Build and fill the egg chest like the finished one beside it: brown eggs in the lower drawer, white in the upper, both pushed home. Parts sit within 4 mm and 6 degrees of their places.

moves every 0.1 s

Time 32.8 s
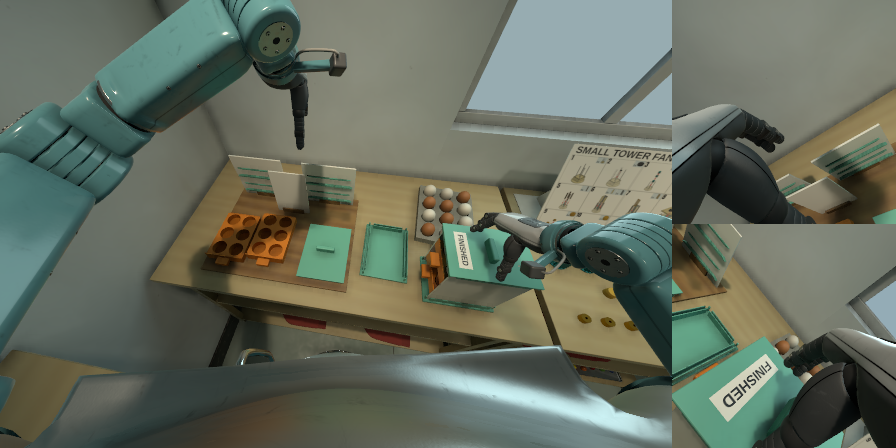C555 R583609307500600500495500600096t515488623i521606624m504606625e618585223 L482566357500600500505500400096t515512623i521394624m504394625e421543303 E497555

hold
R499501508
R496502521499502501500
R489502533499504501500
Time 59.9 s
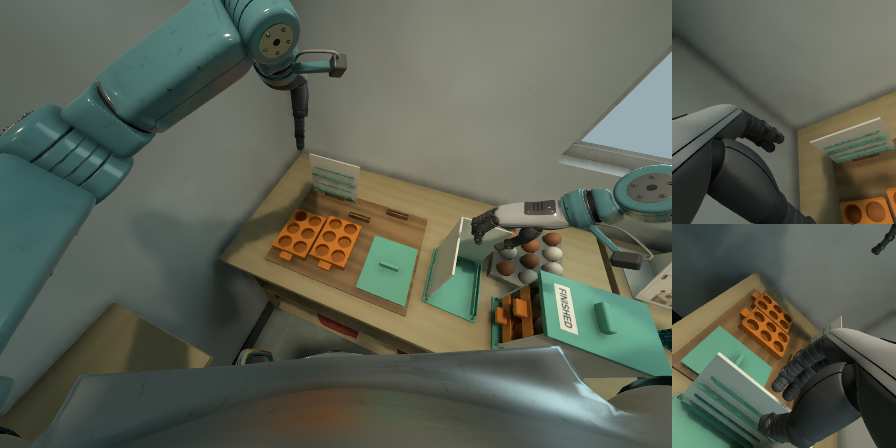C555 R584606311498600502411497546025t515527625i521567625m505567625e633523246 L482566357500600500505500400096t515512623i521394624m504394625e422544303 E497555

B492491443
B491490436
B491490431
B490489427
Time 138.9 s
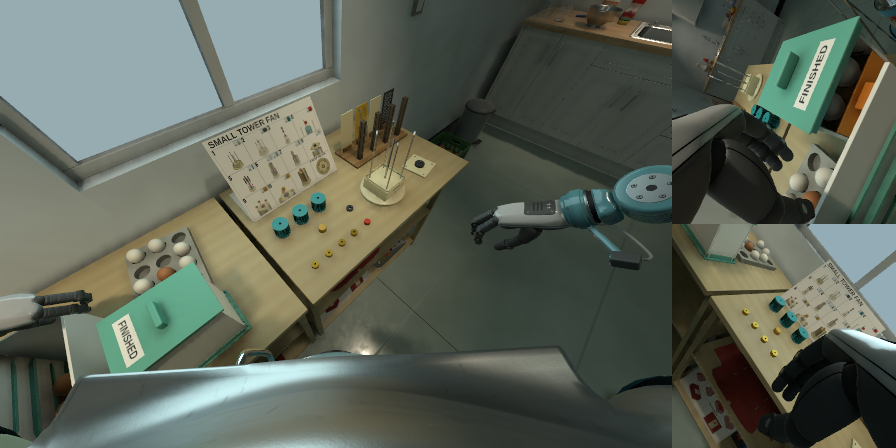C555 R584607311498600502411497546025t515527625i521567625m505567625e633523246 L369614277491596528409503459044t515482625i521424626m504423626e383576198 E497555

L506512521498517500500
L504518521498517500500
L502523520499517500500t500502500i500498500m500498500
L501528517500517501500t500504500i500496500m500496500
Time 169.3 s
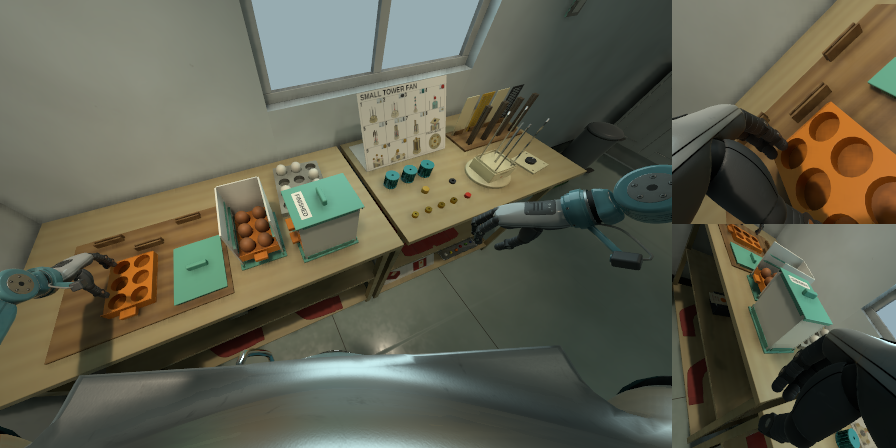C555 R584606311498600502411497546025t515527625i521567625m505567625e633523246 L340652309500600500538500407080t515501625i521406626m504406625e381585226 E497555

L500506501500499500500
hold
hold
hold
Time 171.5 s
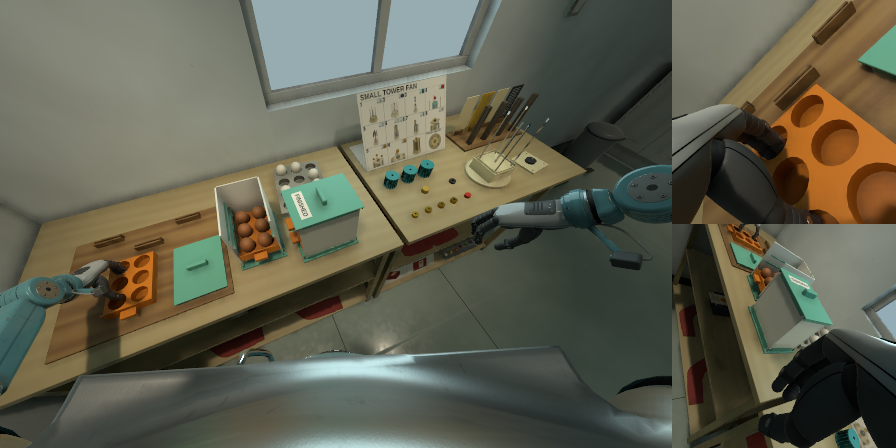C555 R584606311498600502411497546025t515527625i521567625m505567625e633523246 L340662310499600501539501408065t515496625i521416626m504415625e384589230 E497555

Lt501478499i500511499m500508499
Lt502464495i499519497m500512498
Lt502462493i499523496m500513497
L500499500t502462492i499525495m501515497
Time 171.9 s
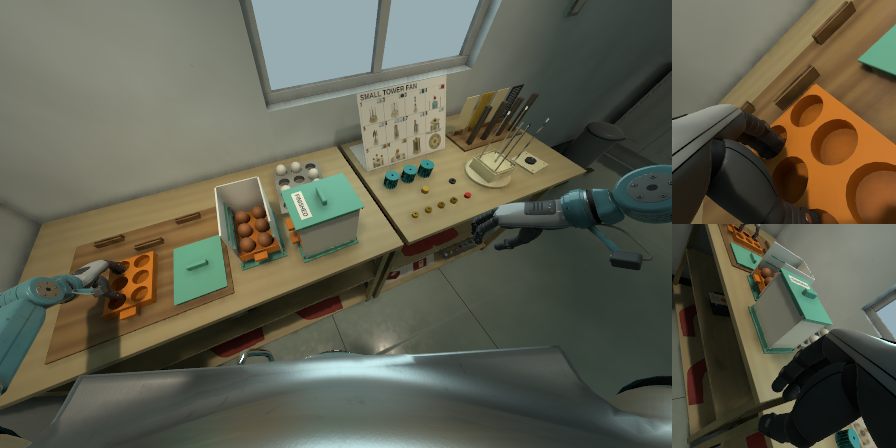C555 R584606311498600502411497546025t515527625i521567625m505567625e633523246 L340662310499600501539501408060t515492625i521417625m504417625e384589230 E497555

L500493500
L500486500
L500484500
L500486500
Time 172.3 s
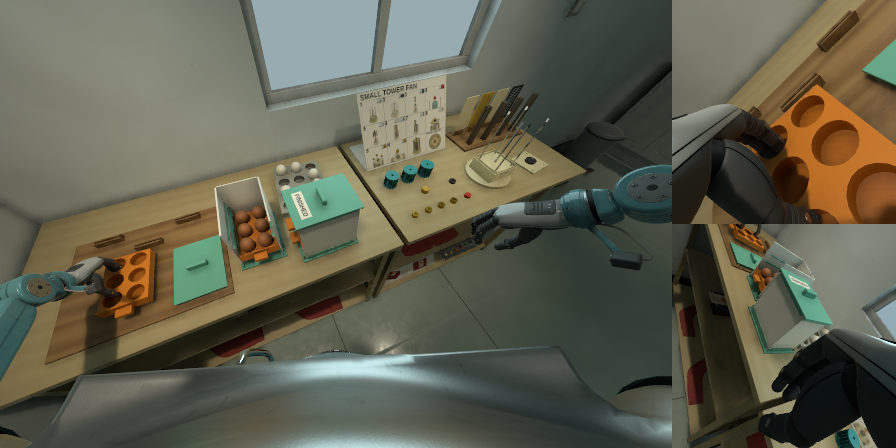C555 R584606311498600502411497546025t515527625i521567625m505567625e633523246 L340657310499600501539501408060t515493624i521418625m504417625e383588228 E497555

L499491500
hold
hold
hold
L508489499
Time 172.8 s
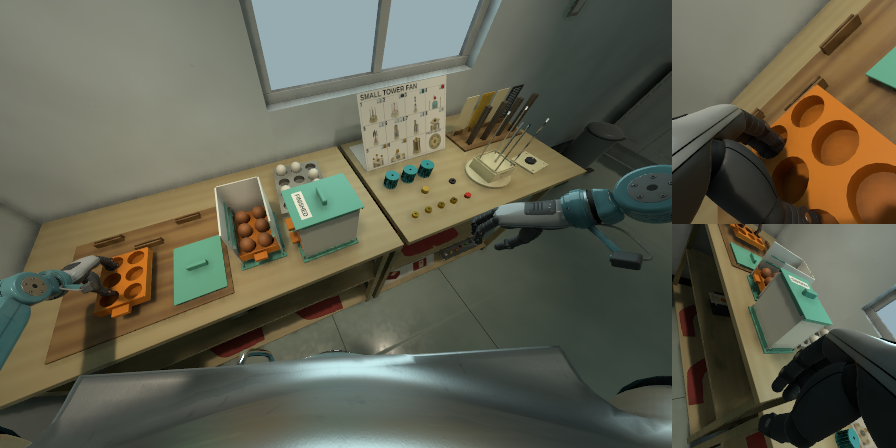C555 R584606311498600502411497546025t515527625i521567625m505567625e633523246 L340656310499600501539501408060t515493624i521418625m504417625e382587227 E497555

L517479497
L531477494
L544482491500501499500
L551487489
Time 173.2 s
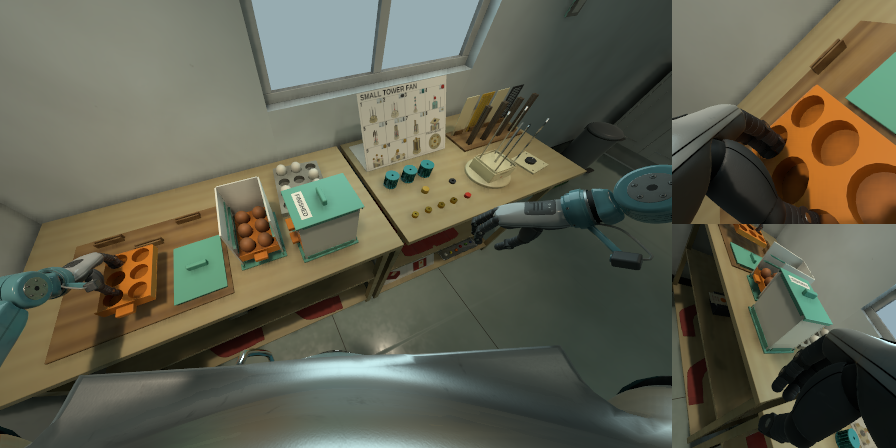C555 R584606311498600502411497546025t515527625i521567625m505567625e633523246 L352647307499600501538501408060t515493624i521418625m504417625e383586217 E497555

L553490489500501499500
L554492489
L554493489500501499500
L554494488
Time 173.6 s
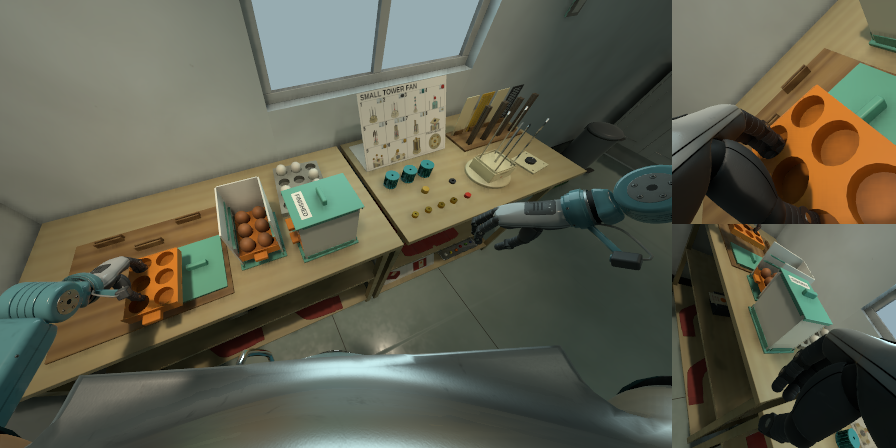C555 R584606311498600502411497546025t515527625i521567625m505567625e633523246 L372644303500600501538501407060t515493624i521418625m504417625e391591207 E497555

L554494488500501499500
L554494489500501499500
L554494490500501499500
L555494491500501499500
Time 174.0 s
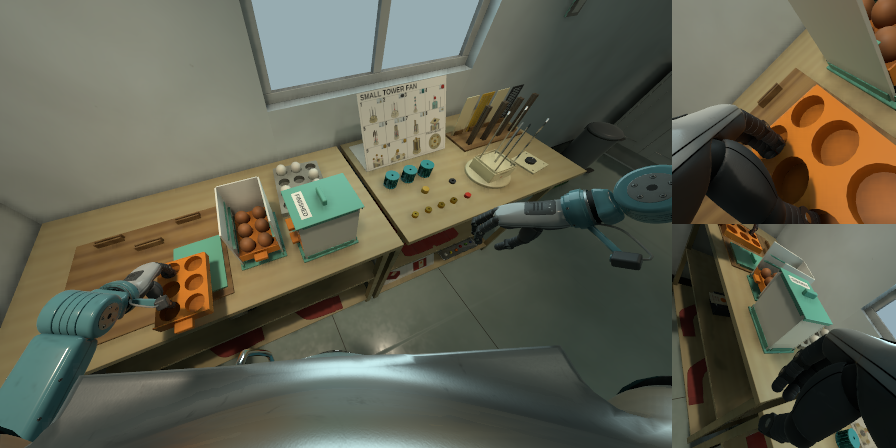C555 R584606311498600502411497546025t515527625i521567625m505567625e633523246 L398641297500600501537501407060t515493624i521418625m504417625e401596201 E497555

L555493492500501499500
L555493495500501499500
L555493499500501499500
L554493503
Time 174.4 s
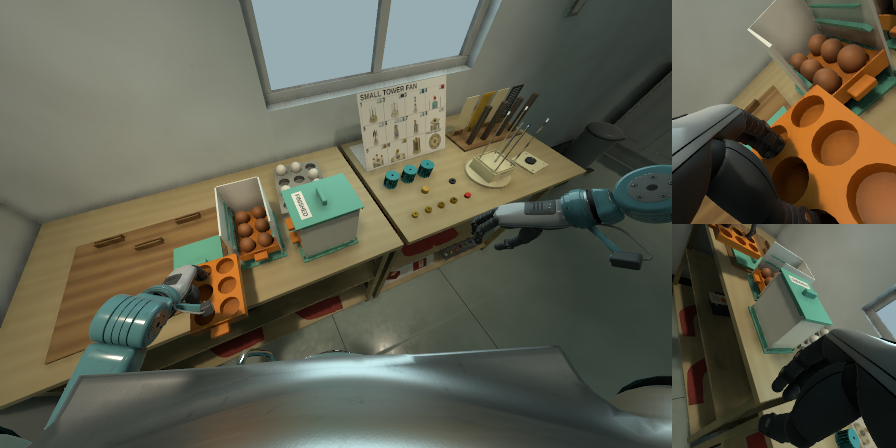C555 R584606311498600502411497546025t515527625i521567625m505567625e633523246 L418639295501600501536501407060t515493624i521418625m504417625e414603201 E497555

L553493507500501499500
L549494512e529516523
L541494517e514513531
L524496520499500499500e504509532
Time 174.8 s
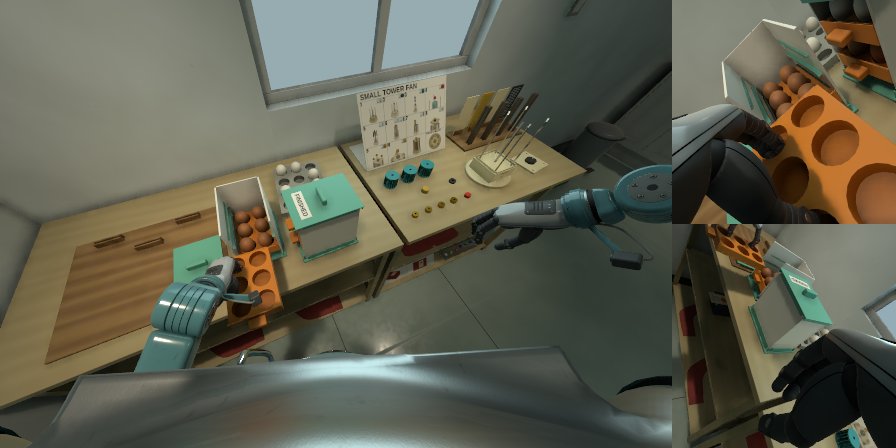C555 R584606311498600502411497546025t515527625i521567625m505567625e633523246 L442635300502600502535501406060t515493624i521418625m504417625e425609210 E497555

L508498520e501505525
L501500513e501503514
hold
hold
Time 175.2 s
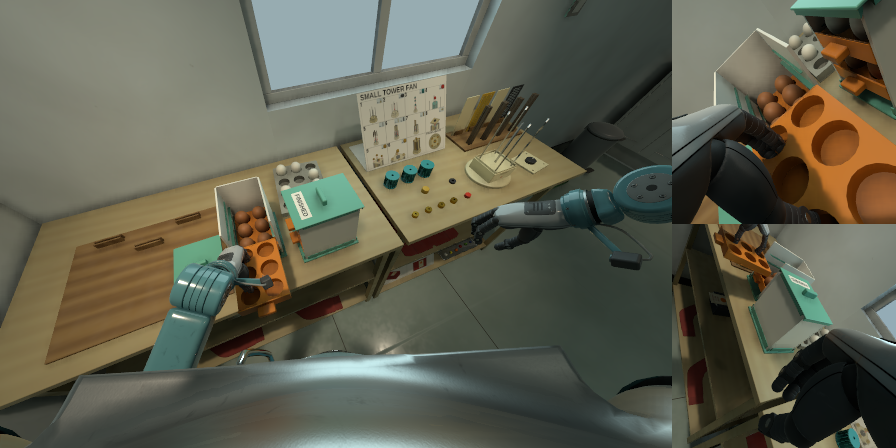C555 R584606311498600502411497546025t515527625i521567625m505567625e633523246 L444635305502600501535500406060t515493624i521418625m504417625e426611217 E497555

hold
L498499506
L496499512
L495499515
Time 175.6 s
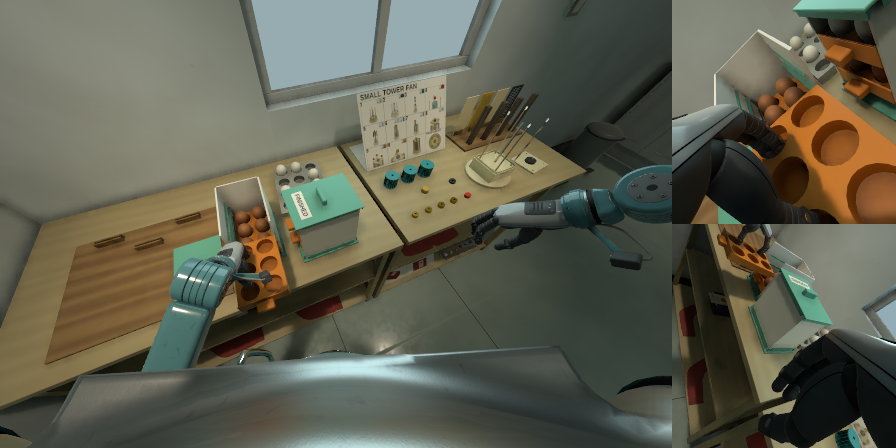C555 R584606311498600502411497546025t515527625i521567625m505567625e633523246 L443635308502600501535500406060t515493624i521418625m504417625e426611220 E497555

L494499515
L494499516
L493500517
L492500521
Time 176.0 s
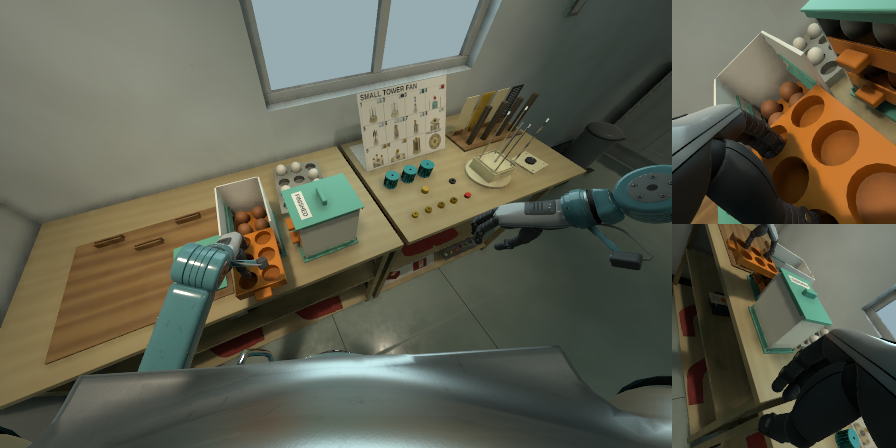C555 R584606311498600502411497546025t515527625i521567625m505567625e633523246 L440635315502600501535500406060t515493624i521418625m504417625e425612226 E497555

L490499525
L489499528
L489499529
L489500529
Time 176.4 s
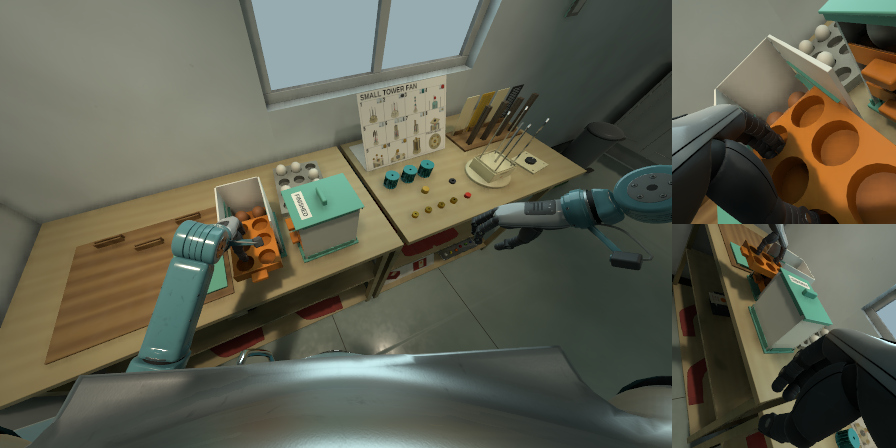C555 R584606311498600502411497546025t515527625i521567625m505567625e633523246 L436635327502600500535500406060t515493624i521418625m504417625e424611237 E497555

L489500528
L490500524
L493500518t502471496i500518497m500511498
L496501510t501490500i500506500m500504500
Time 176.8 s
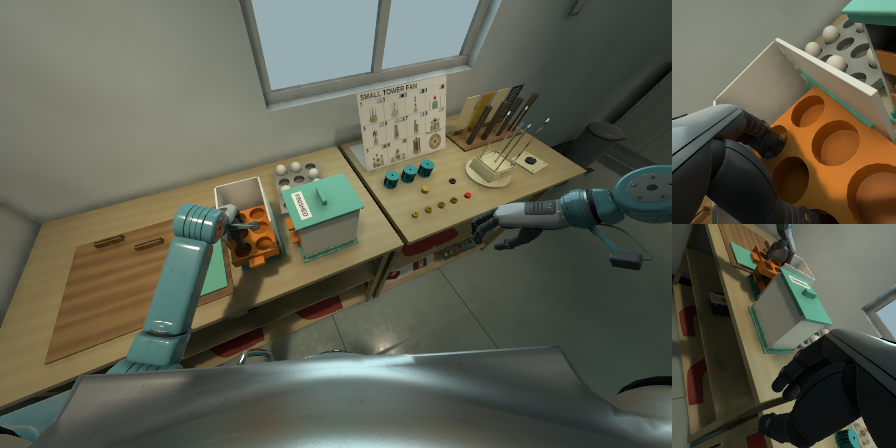C555 R584606311498600502411497546025t515527625i521567625m505567625e633523246 L432635337502600500535500406060t515493624i521418625m504417625e424610245 E497555

Lt500501500i500499500m500499500
Lt500501500i500499500
Lt500501500i500498500m500498500
Lt500501500i500498500m500498500
Lt500504500i500494500m500494500
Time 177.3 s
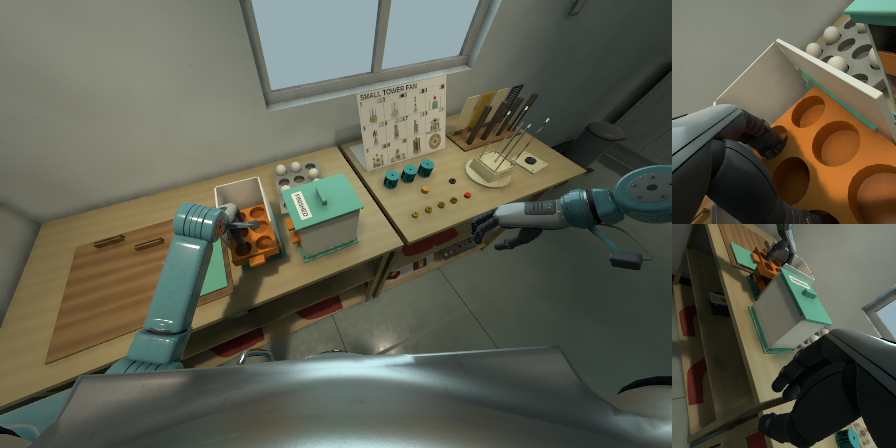C555 R584606311498600502411497546025t515527625i521567625m505567625e633523246 L432635337502600501535500406066t515496624i521415625m504415625e424610246 E497555

Lt500507500i500491500m500491500
Lt500505500
Lt500501500
hold
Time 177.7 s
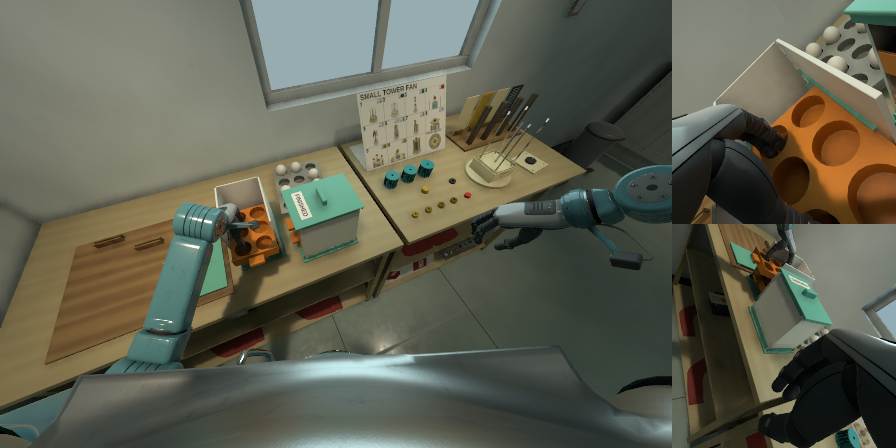C555 R584606311498600502411497546025t515527625i521567625m505567625e633523246 L432635337502600501535500406080t515501624i521406625m504406625e424610246 E497555

hold
L500487500
L500474500
L498465500501501500500
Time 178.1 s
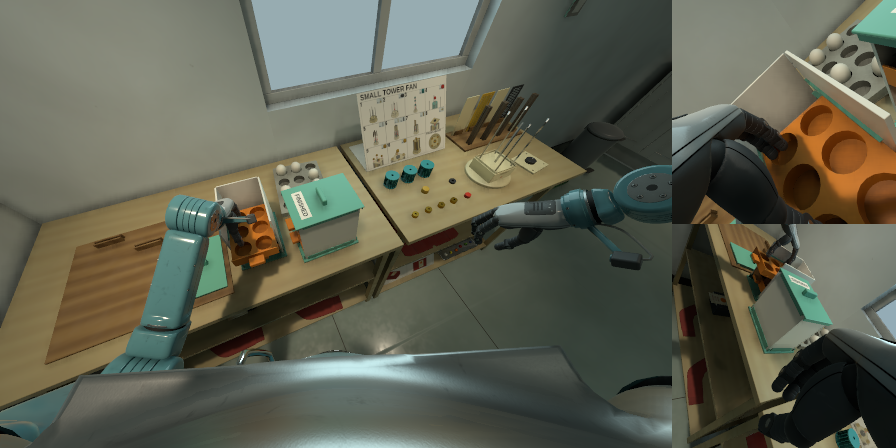C555 R584606311498600502411497546025t515527625i521567625m505567625e633523246 L432628337502600501535500406080t515501624i521406625m504406625e423609248 E497555

L496463500501502501500
L491468500
L486475499500502500500
L477481497
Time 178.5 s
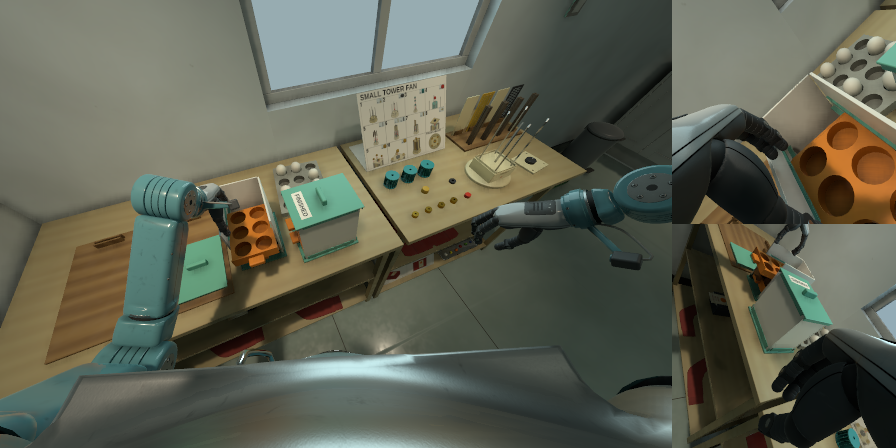C555 R584606311498600502411497546025t515527625i521567625m505567625e633523246 L429617337502600502532501405080t515501624i521406625m504406625e420607253 E497555

L468485495e478493499
L457489492499500501500
L449493490499499501500
L445497489499498500500
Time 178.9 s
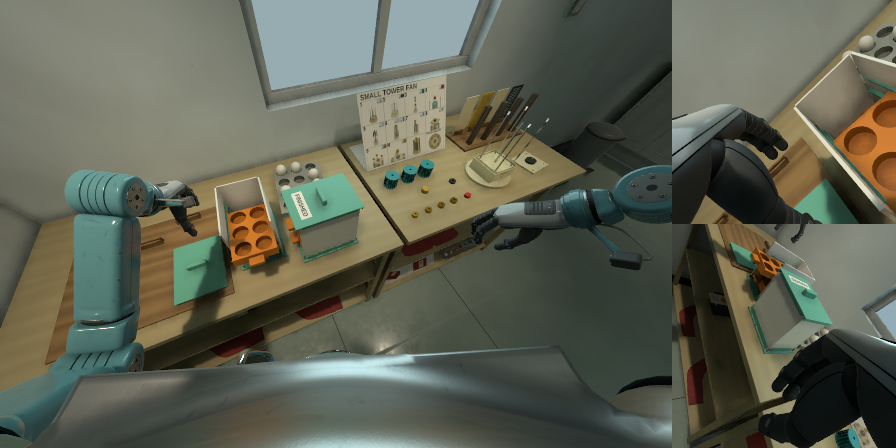C555 R584606311498600502411497546025t515527625i521567625m505567625e633523246 L408612333501600501533501405080t515501624i521406625m504406625e410604250 E497555

L445499488499498500500
L445500488500498501500
L445501487500498501500
L446501487499498501500
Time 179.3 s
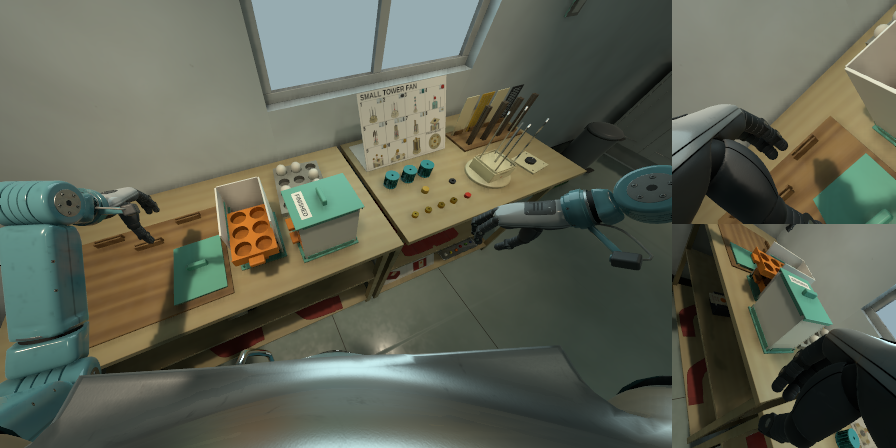C555 R584606311497600502411497546025t515527625i521567625m505567625e633523246 L385612328501600501535500406080t515501624i521406625m504406625e400600244 E497555

L448500488499498501500
L457501490
L469501492500499501500
L484500496
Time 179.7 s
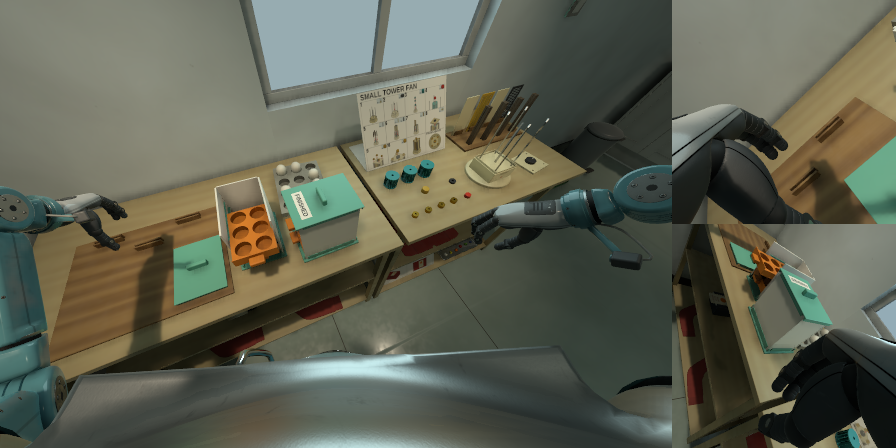C555 R584606311498600502411497546025t515527625i521567625m505567625e633523246 L369612324500600500537500407080t515501624i521406625m504406625e394597240 E497555

L495500499500499500500
hold
hold
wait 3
L501500501
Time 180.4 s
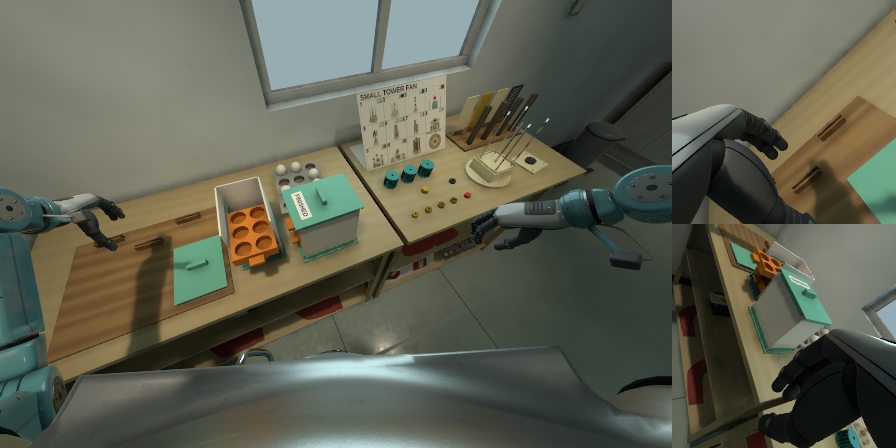C555 R584606311498600502411497546025t515527625i521567625m505567625e633523246 L368612324500600500537500407080t515501624i521406625m504406625e393597240 E497555

hold
hold
hold
B502498499
B507492497
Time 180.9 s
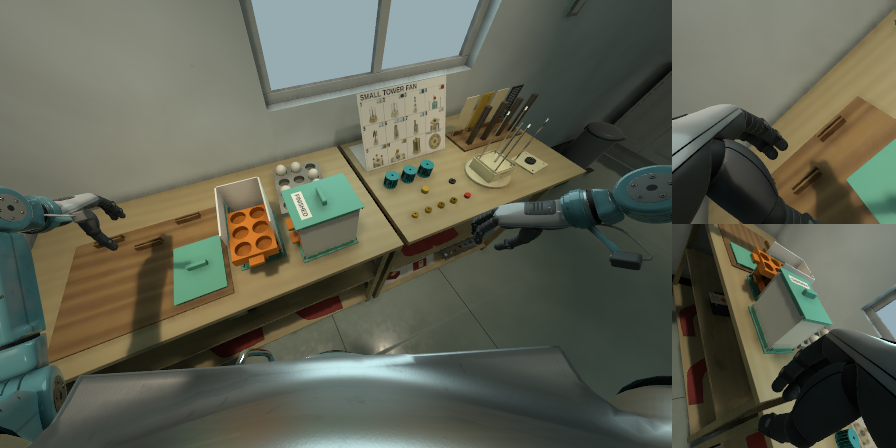C555 R584606311498600502411497546025t515527625i521567625m505567625e633523246 L368612324500600500537500407080t515501624i521406625m504406625e394597240 E497555

B514485494
B522477490
B529469487
L501500501 B534463485
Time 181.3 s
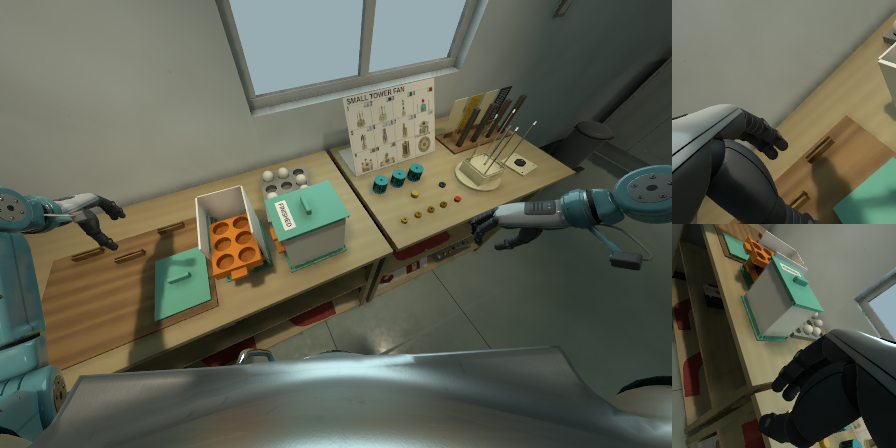C555 R584606311498600502411497546025t515527625i521567625m505567625e634523246 L369612324500600500537500407080t515501624i521406625m504406625e394597241 E497555

B537459483
B540455482
B543453481
B544452480
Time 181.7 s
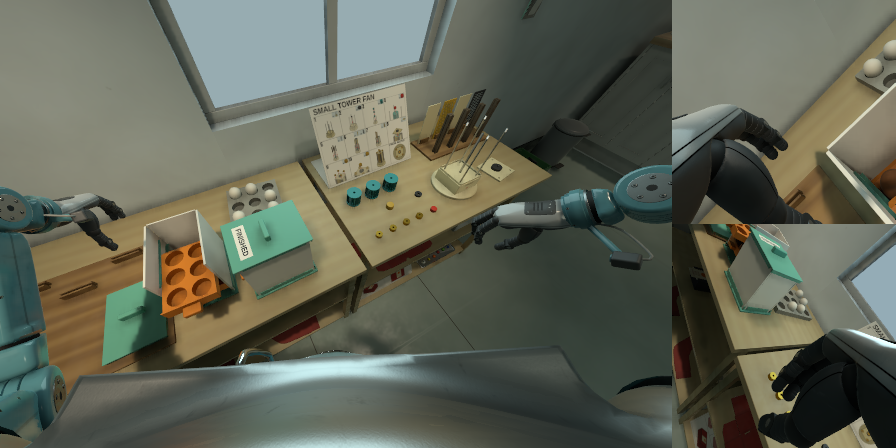C555 R584606311498600502411497546025t515527625i521567625m505567625e633523246 L368612324500600500537500407080t515501624i521406625m504406625e394597240 E497555

B543453480
B541455481
B538458483
B534463485
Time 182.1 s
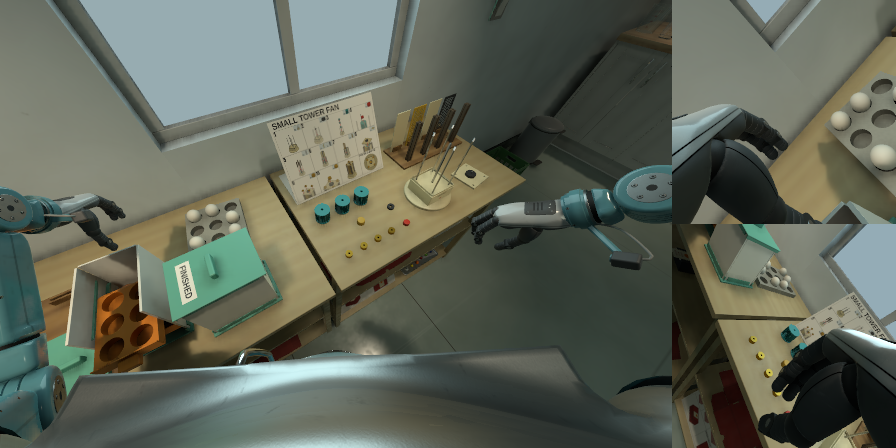C555 R584606311497600502411497546025t515527625i521567625m505567625e633523245 L368612324500600500537500407080t515501624i521406625m504406625e393596240 E497555

B529469487
B522476490
B516483493
B509491496
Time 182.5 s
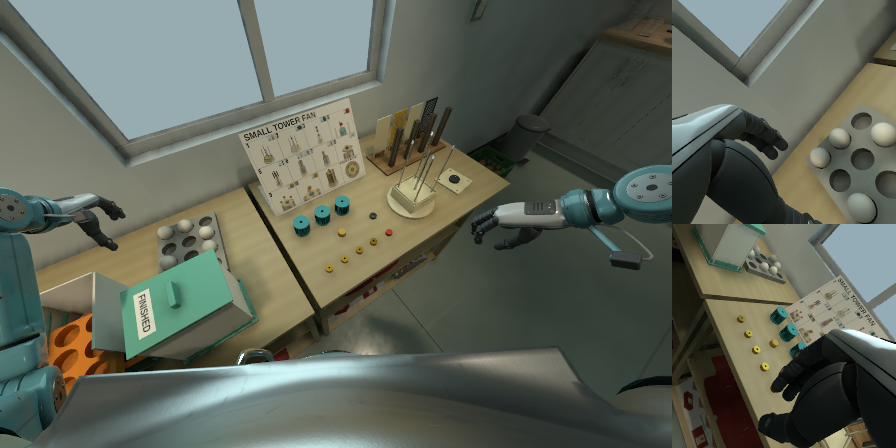C555 R584607311497600502411497546025t515527625i521567625m505567625e634523246 L368612324500600500537500407080t515501624i521406625m504406625e394596241 E497555

hold
hold
hold
hold
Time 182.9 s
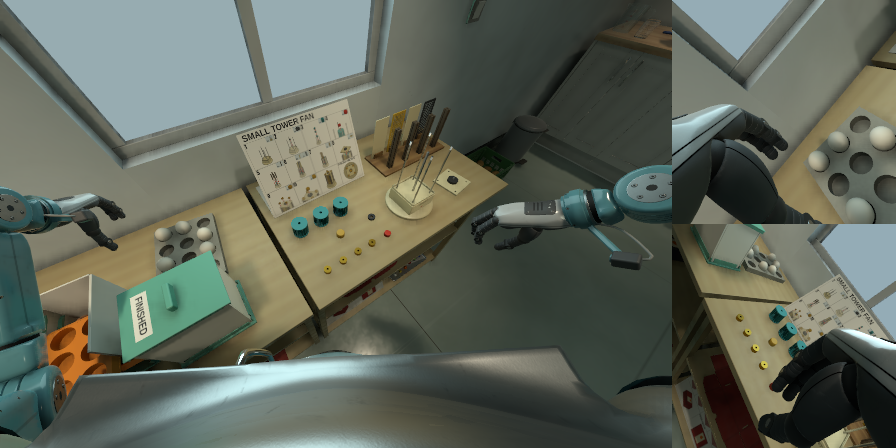C555 R584606311498600502411497546025t515527625i521567625m505567625e634523246 L368612324500600500537500407080t515501624i521406625m504406625e394597241 E497555

hold
hold
hold
L500514500t500498500i500502500m500502500
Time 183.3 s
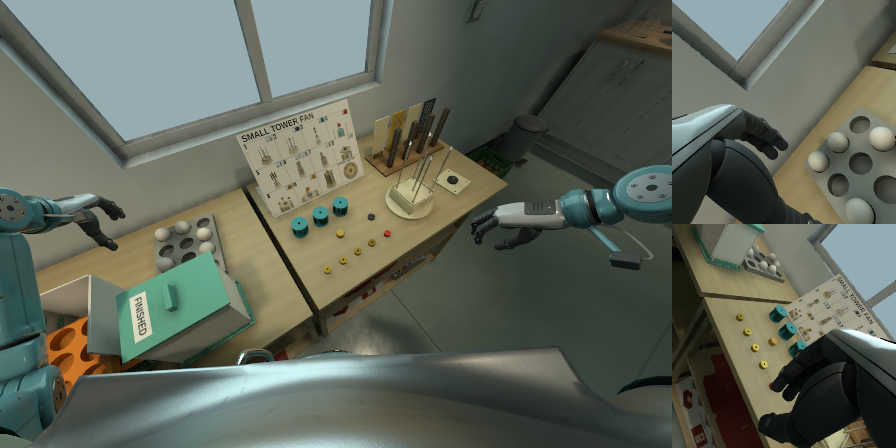C555 R584606311498600502411497546025t515527625i521567625m505567625e633523246 L368612324500600500537500407080t515501624i521406625m504406625e393597240 E497555

L500530500t500493500i500507500m500508500
L500544499t500488500i500512500m500512500
L500552500t500489500i500511500m500511500
L500557500t500496500i500502500m500501500
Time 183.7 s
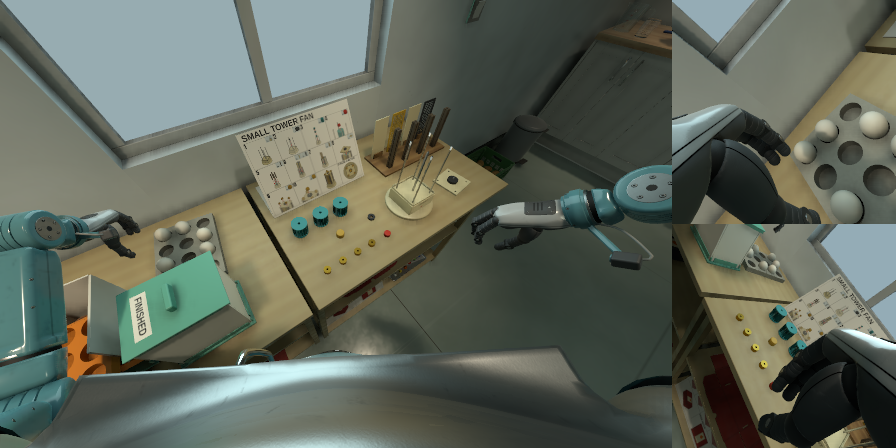C555 R584606311498600502411497546025t515527625i521567625m505567625e633523246 L368629324500600500537500407058t516490625i521417625m504417625e398601236 E497555

L500555499t500484498i500509499m500505499
L500544499t499498500i500502500m500502500
L501533499t500492499i500508499m500506499
L500518500t500505500i500497500m500500501
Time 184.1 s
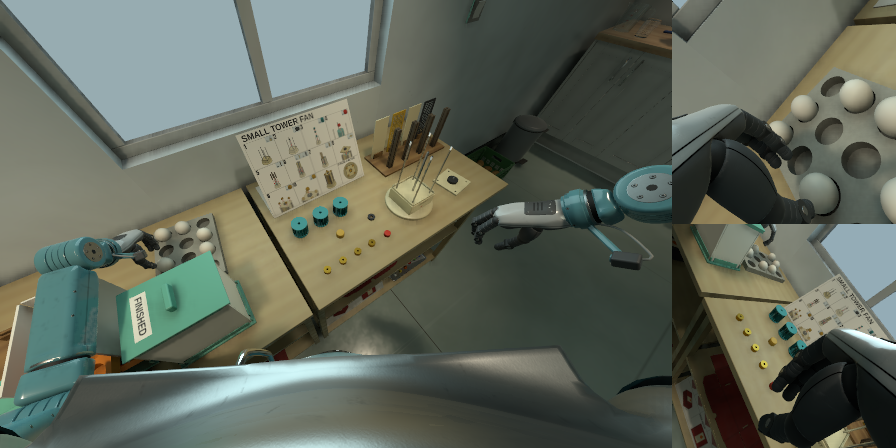C555 R584606311498600502411497546025t515527625i521567625m505567625e633523246 L368648324500600500537500407046t515483624i521422625m504421625e403604235 E497555

L500506500t500504500i500497500m500499500
hold
hold
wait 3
L499499500
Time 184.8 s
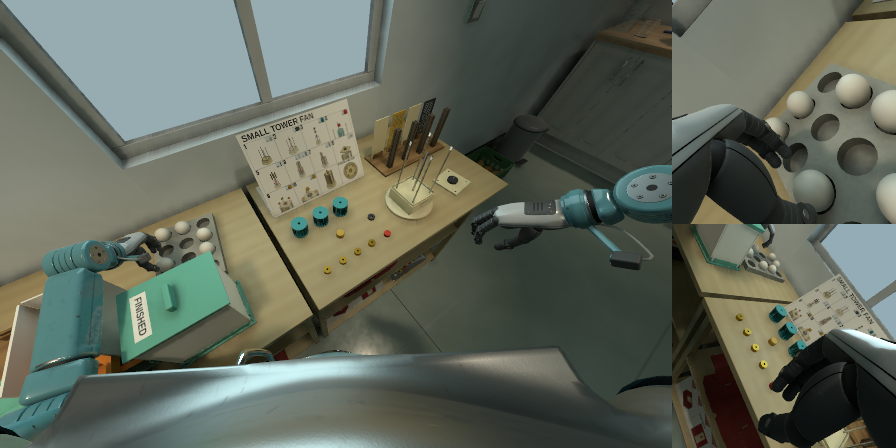C555 R584606311498600502411497546025t515527625i521567625m505567625e633523246 L368650324500600500537500407052t515486624i521420625m504420625e403604235 E497555

hold
hold
hold
L499509499
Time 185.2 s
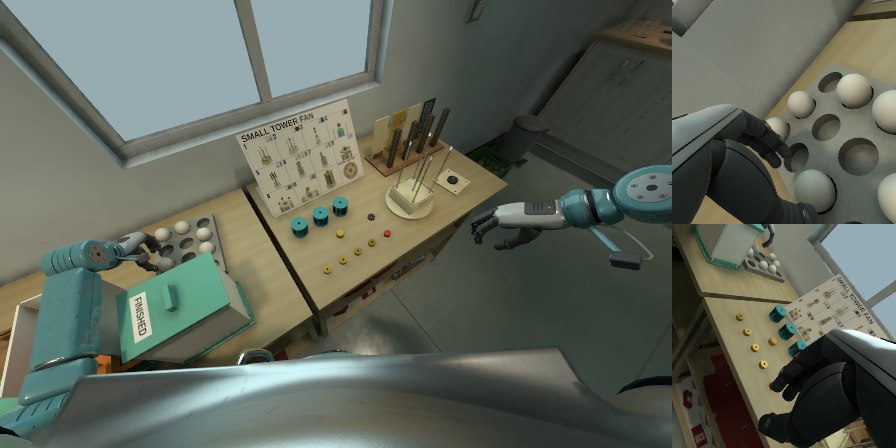C555 R584606311498600502411497546025t515527625i521567625m505567625e633523246 L368650324500600500537500407052t515487624i521420625m504420625e403604235 E497555

L499517499
L500521499
L500519500
L500512500
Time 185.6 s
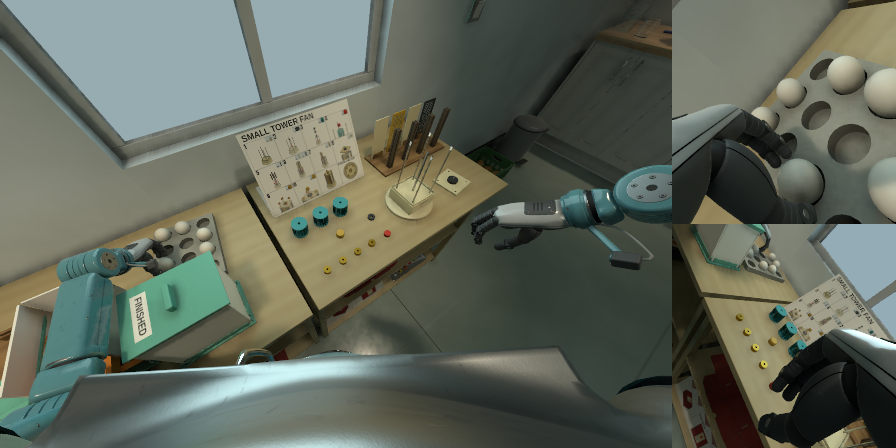C555 R584606311498600502411497546025t515527625i521567625m505567625e633523246 L368658324500600500537500407052t515487624i521420625m504420625e404604235 E497555

hold
hold
Lt500497500i500503500m500503500
Lt500494500i500505500m500505500
hold
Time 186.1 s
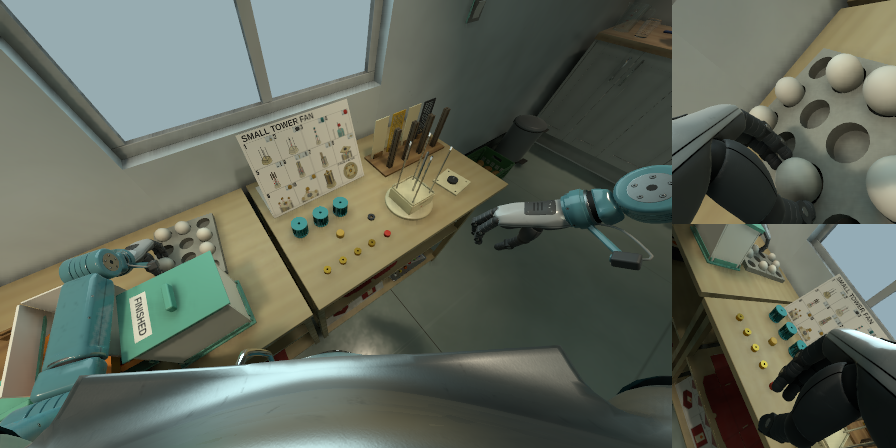C555 R584606311498600502411497546025t515527625i521567625m505567625e633523246 L368658324500600500537500407047t515484624i521422625m504422625e405604235 E497555

Lt500496500i500505500m500505500
Lt500496500i500504500m500505500
Li500504500m500505500
Lt500497500i500504500m500505500
